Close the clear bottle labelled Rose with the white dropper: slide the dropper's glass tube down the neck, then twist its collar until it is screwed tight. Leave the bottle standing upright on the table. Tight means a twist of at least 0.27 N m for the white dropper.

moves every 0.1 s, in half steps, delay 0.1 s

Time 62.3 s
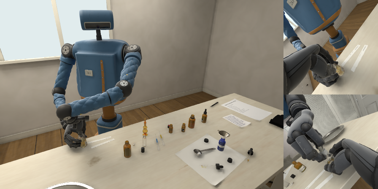C525 R414654423591530472471499404031t518522624i525568625m506570624r486566621e340624524 L417643423500600500511500401020t516472623i525440622m506431625r486458557e476584440

Lt501516500m500491500r500501505
Lt501508500i501490501m500495499r500501505
Lt501501500r500501505
Li500498500
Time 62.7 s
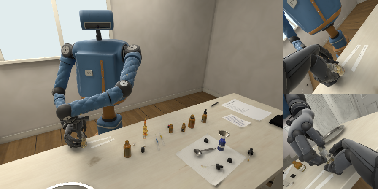C525 R414654423591530472471499404031t518522624i525569625m506570624r486567621e340624524 L416643423500600500511500401051t517488623i526422625m506420625r487459564e476584440

Lt500499500
Rt500526493i499487497m500492498r500497499 Lt500499500
Rt500511498i500495499m500497499r500499500
Rt500499500i500501500m500501500r500501500
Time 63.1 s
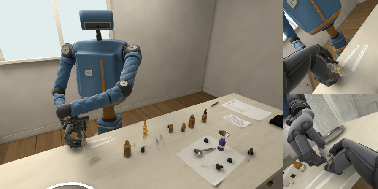C525 R414654423591530472471499404032t518522624i526569625m506570625r486567621e340624524 L417643423500600500511500401051t517487623i527420625m506420624r487460566e476584440

Rt500499500r500501500
Rt500499500i500502500m500502500r500502500
Rt500499500i500502500m500502500r500502500
Rt500496500i500504500m500505500r500505500
